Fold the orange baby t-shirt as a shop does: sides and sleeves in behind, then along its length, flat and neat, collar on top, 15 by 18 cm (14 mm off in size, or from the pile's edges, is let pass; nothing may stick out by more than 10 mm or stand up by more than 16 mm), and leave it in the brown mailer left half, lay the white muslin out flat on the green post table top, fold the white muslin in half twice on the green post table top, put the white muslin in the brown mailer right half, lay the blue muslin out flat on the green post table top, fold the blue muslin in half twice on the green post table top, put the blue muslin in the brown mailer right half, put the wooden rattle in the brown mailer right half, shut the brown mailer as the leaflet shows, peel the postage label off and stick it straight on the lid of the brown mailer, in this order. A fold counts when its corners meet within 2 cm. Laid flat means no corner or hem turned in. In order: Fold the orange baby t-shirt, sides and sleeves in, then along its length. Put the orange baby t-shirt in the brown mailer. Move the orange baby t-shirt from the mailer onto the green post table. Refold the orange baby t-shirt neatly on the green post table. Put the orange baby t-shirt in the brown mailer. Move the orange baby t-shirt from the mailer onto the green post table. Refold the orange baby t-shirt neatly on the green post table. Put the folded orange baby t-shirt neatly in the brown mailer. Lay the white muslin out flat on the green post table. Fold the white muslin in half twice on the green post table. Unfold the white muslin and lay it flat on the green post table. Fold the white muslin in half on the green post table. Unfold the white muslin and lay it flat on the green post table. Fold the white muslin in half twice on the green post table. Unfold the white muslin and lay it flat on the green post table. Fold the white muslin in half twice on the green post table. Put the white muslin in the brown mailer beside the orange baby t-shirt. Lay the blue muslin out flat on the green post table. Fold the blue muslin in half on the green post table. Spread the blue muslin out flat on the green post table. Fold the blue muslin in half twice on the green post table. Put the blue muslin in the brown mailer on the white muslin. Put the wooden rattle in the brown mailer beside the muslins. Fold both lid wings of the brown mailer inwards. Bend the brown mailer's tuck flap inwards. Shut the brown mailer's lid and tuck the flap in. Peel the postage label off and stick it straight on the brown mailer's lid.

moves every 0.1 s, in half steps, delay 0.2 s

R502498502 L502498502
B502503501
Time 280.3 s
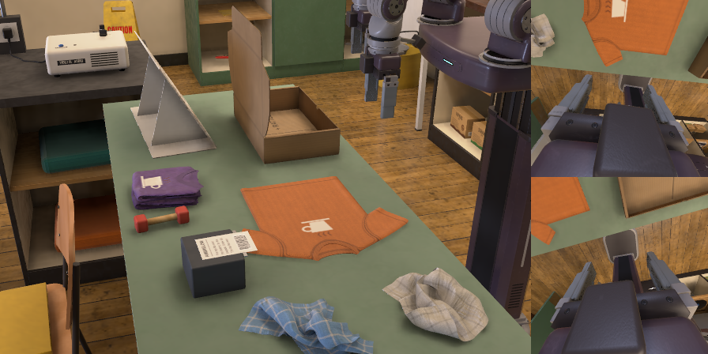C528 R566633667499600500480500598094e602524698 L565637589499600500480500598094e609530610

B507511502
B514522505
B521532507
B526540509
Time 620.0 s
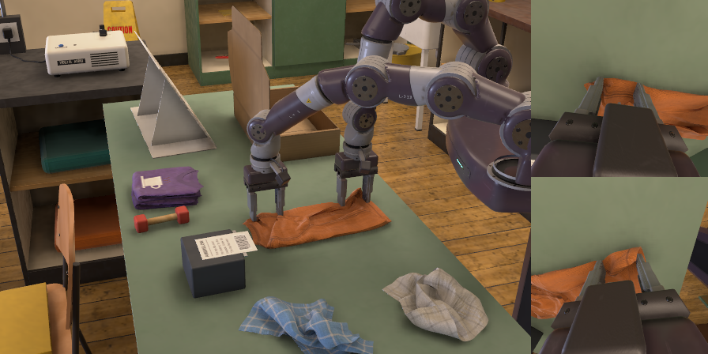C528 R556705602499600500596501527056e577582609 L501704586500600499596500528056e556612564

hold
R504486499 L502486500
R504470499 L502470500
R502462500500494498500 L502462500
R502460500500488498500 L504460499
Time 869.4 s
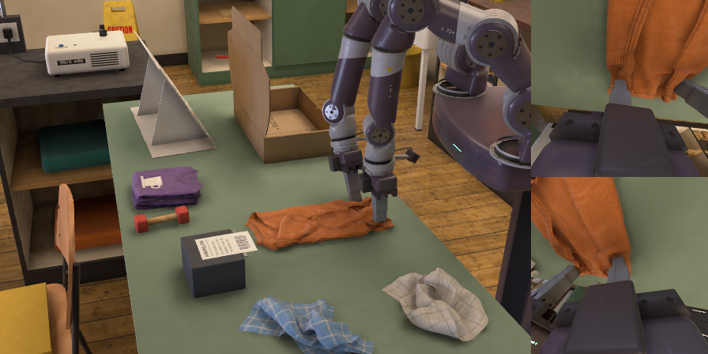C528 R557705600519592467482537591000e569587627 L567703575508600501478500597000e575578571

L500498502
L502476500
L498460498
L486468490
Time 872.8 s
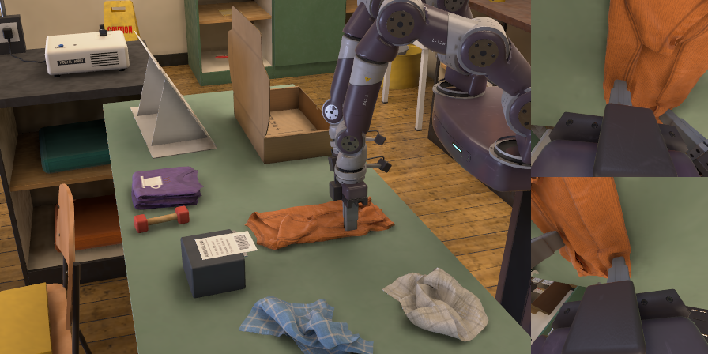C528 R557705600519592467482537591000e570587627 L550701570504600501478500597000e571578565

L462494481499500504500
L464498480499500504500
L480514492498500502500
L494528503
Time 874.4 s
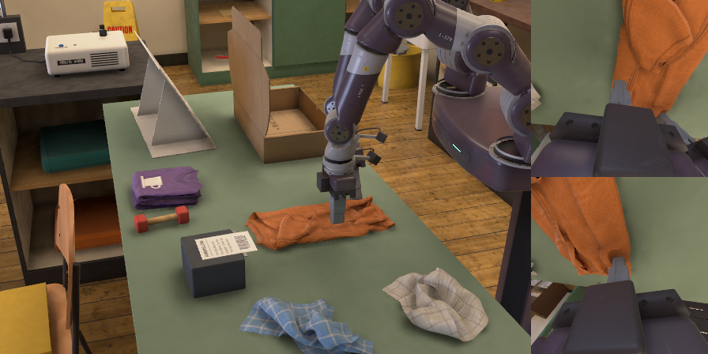C528 R558702601516594471481531593000e572582626 L542694562501600500477500597000e573574558

R501480504509500502500 L507468474
R503482504509500504500 L508472476
R510490500513500506500 L505482485
R514500499520500508500
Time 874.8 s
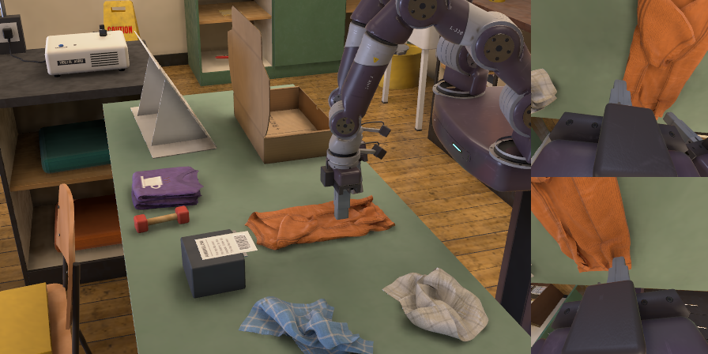C528 R558697602514597478481525595000e574577624 L543687556500600500477500597000e576568554

R514504499522500510500
R511506496520500510500
R511520492520500508500
R508532488517500505500
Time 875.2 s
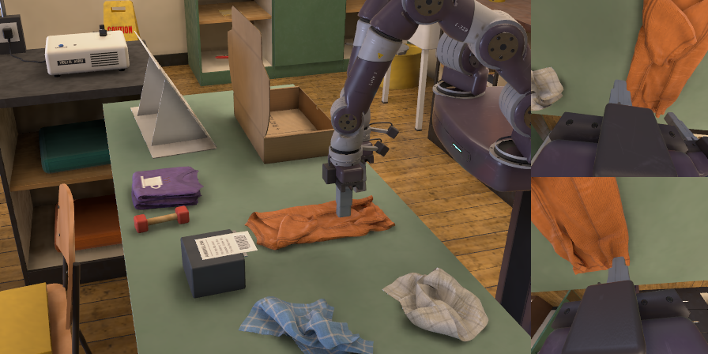C528 R560697601507599492480510597000e576574616 L544686555501600500477500597000e577568554

R506532487509500502500
R504524491
R504512497
R502500500
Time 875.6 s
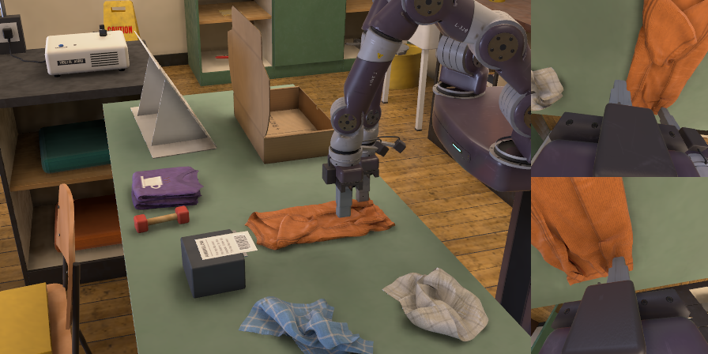C528 R561704598504600502479499598000e575580608 L544686555501600500477500597000e577568554

R502478500
R498460500
R484468501500500502500
R468484504
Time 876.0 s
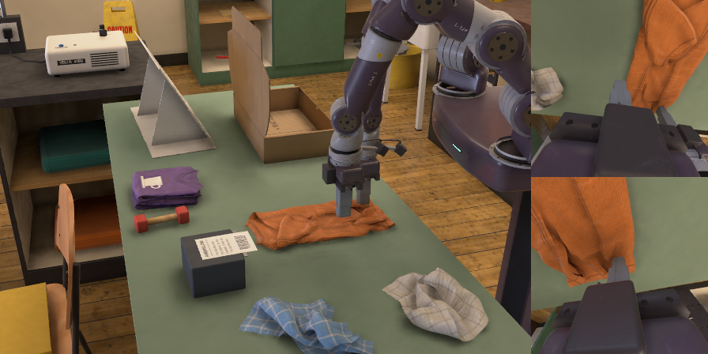C528 R561701598504600501479500598000e576576610 L544686555501600500478500597000e577568554

R458490504500500502500
R462494501
R479514496498500502500
R497532493
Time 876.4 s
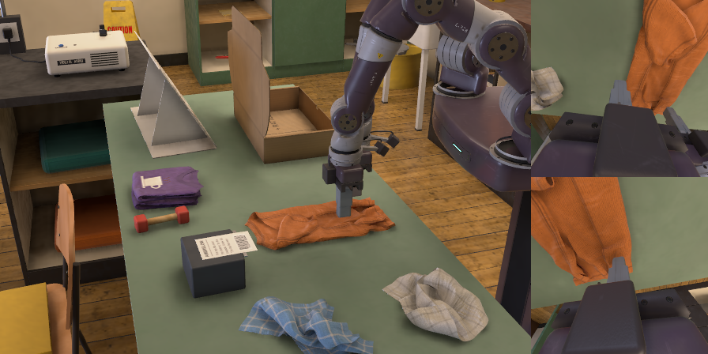C528 R554698599503600501479499598000e574576612 L544686555501600500477500597000e577568554

R504532491
R505522495
R504512497
R502498500
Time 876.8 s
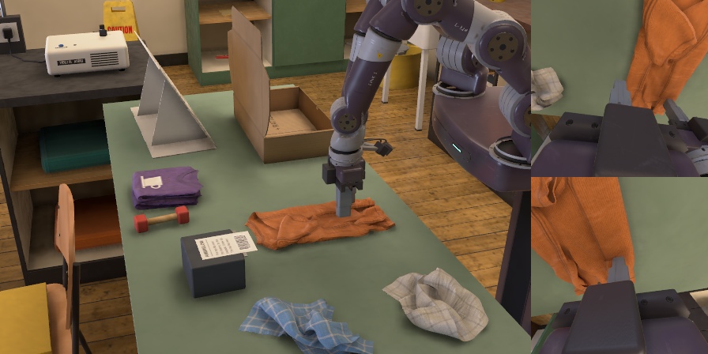C528 R553704597502600501479500598000e572582610 L544686555501600500477500597000e577568554

R502478502
R501460504
R494456511 L504494499
R488460521 L508488499
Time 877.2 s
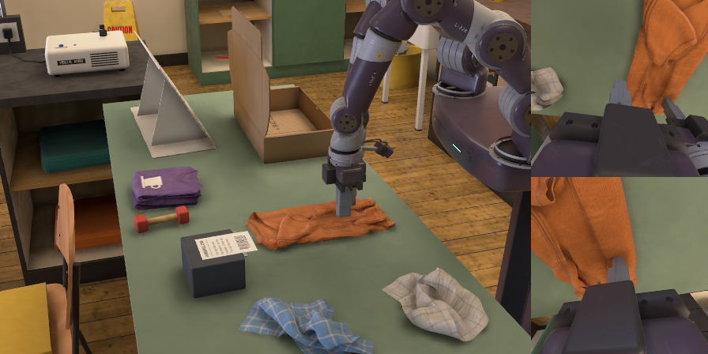C528 R553702597502600501479500598000e573578611 L544686555501600500478500597000e577568554

R482462526 L508486499
R483462528500500502500 L508488499
R484464525 L508488499
R484464525 L508486499
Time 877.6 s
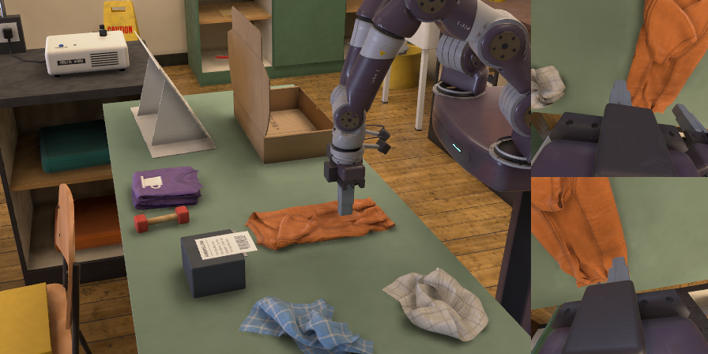C528 R549693601502600500479500598000e575572617 L545684554501600500478500597000e579566553

R482462526 L507486497
R484466525 L507488497
R493480516 L506492499
R499492504
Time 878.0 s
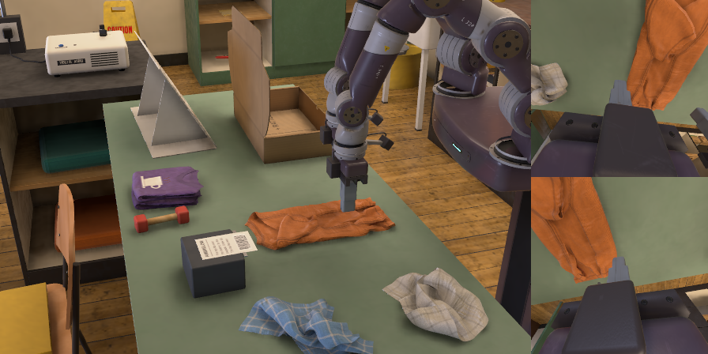C528 R545685607501600500479500598000e577567622 L546681554501600500477500597000e581564553

hold
hold
B500500501
B497495511
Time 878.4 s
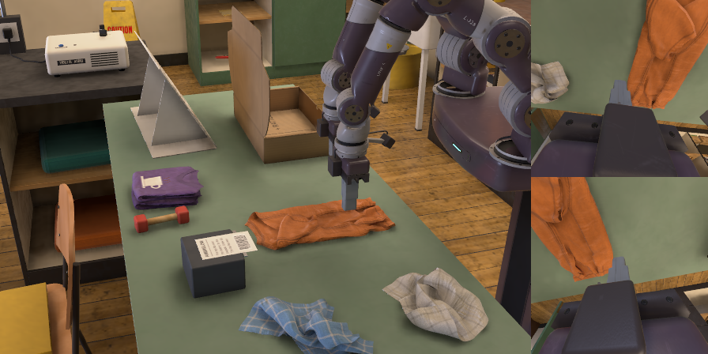C528 R545683608501600500479500598000e577566623 L546681554501600500477500597000e581564553

B494488528
B491482543
B489479550
B490479547
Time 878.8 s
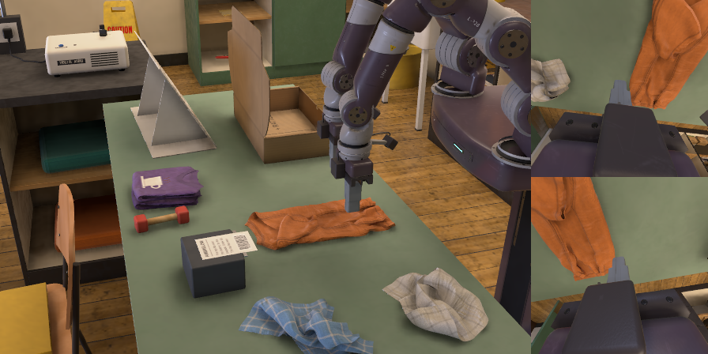C528 R546683605501600501474499596000e578566622 L551681551501600500472500596000e587564553

B493485535
B497493517
hold
hold
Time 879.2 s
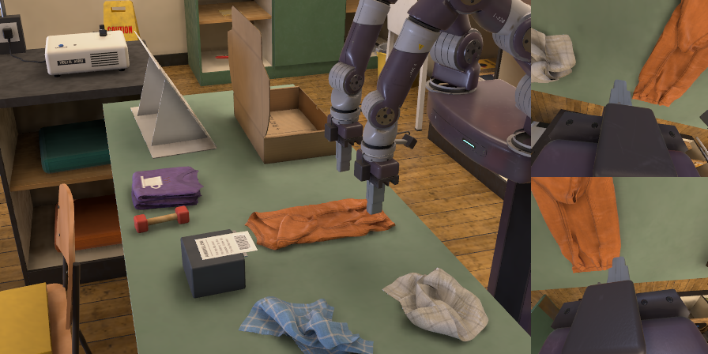C528 R549683602501600500462500593000e578566622 L560680549501600500460501592000e594564554

hold
hold
hold
hold
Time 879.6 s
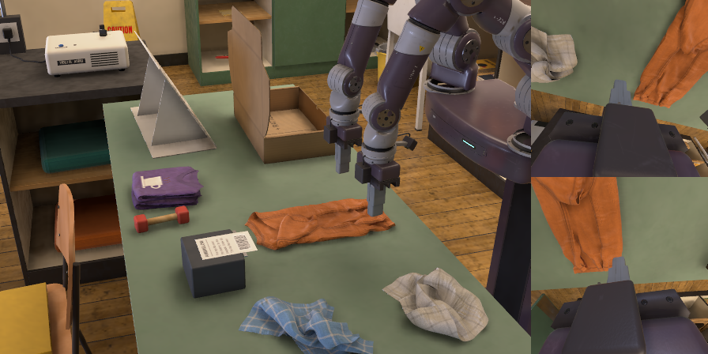C528 R548683601501600501462500592000e578566621 L560681548501600500460500592000e594564554

hold
hold
hold
R505498503500496500500 L503498504500506500500
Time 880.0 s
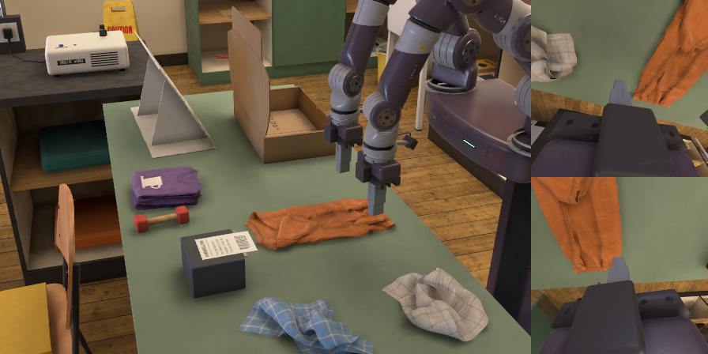C528 R548683601501600501462500592000e578566622 L560681548501600500460501592000e594564554

R505498505500490500510 L503498507500512500510
R505498505500486502507 L502500512500518502507
R505498507500484502503 L503500514498524502509
R507498507498480502500 L505498513498528500500
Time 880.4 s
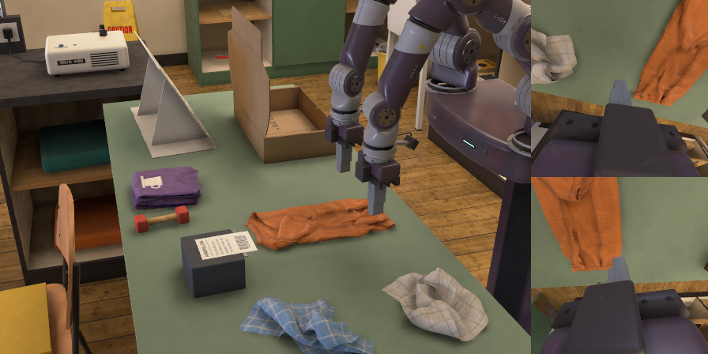C528 R549683602501600501457500590010e578566622 L560681549501600500466500594007e594564554

R508498509498478502503 L503498516500530500504
R508498511500478500500 L501500516500530502500
R508500509500478500503 L501500516498530502503
R508500509500478502500 L503498516498530502500
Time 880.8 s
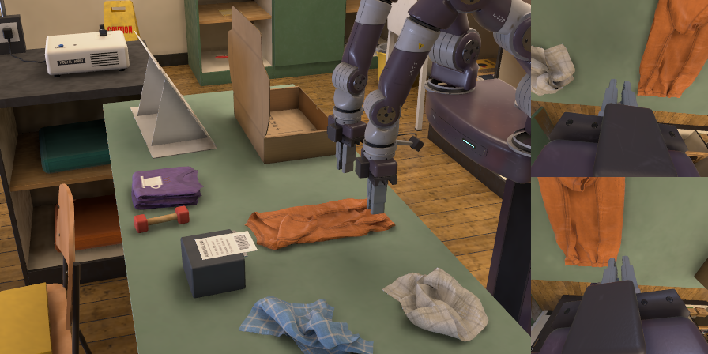C528 R550683604499600500444499583012e579565623 L561681552500600499487501599012e594563557

R508498509500478502504 L503498516500530502504
R510498508500478502500 L503500518500532500500
R510498508500478502504 L503500518500532500503
R508498509500478502500 L505500515500530502500
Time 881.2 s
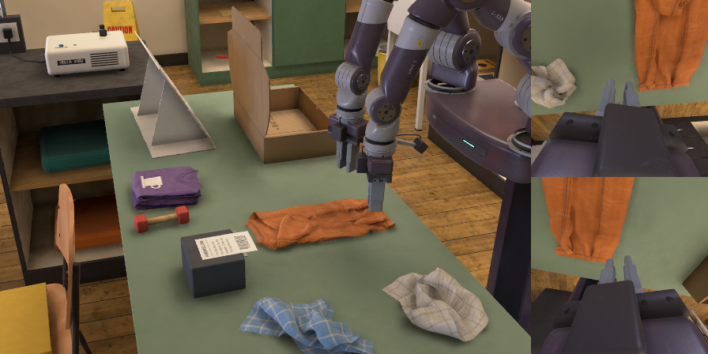C528 R552683605498600500430498572019e580564624 L561681556498600498511502599019e595563559

R507498507500478502503 L505500515498530502504
R509498506500478500500 L505500515498530500500
R511498506500478500504 L505500515500530500504
R511498504500478502500 L505500517500530502500
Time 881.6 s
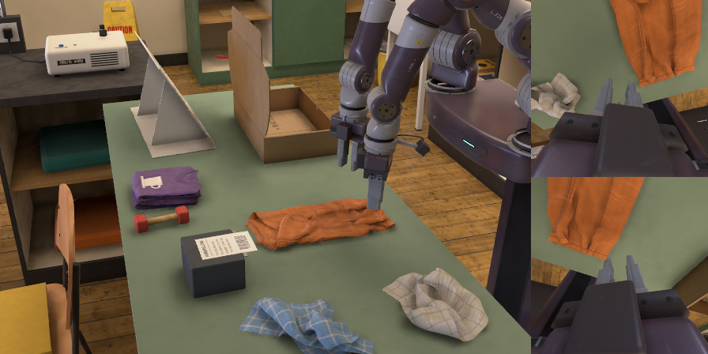C528 R553683607497600500419497559026e581563624 L561681559497600498535503594026e595563561

R511500504500478502503 L505500517500530502503
R513500502500476502500 L507502515498530502500
R513500502500472502503 L509504517498530502500
R512504500500470502500 L511506516498530500500
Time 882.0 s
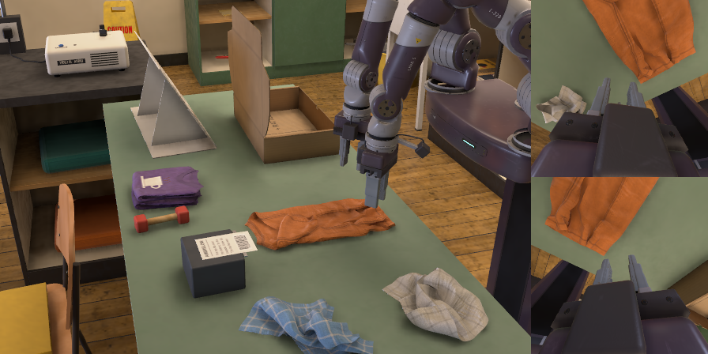C528 R555683608496600500410496544033e582563624 L562682563496600498555504583033e595563563

R514506497500470502503 L513508516498528500505
R515508495502470502500 L514510518498528502500
R515510495503470504503 L516510517498528502503
R517512493501470504500 L517512517498528502500
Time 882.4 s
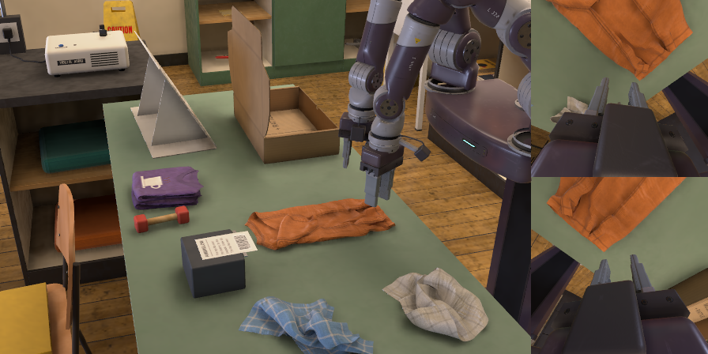C528 R558684607494600499403495522039e583563623 L564684567495600498573506568038e595563566

R517514493500470502503 L517514517498530500503
R517514493500470502500 L517514517496530501500
R515514491500470502500 L517514517496528503503
R515512493500472502500 L517512517498526502500
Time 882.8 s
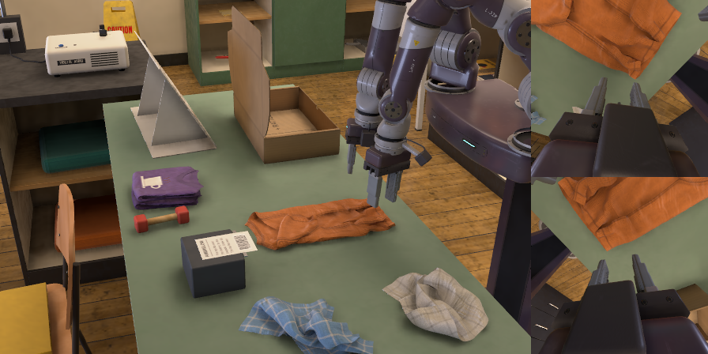C528 R561688606492600499400492498045e584565620 L568687570493600497587508550044e595565569

R513510495500476502503 L515510513500524500500
R511506496500480502500 L512508510500518500500
R507504497500484502500 L510506508498514500500
R506502499 L507502505
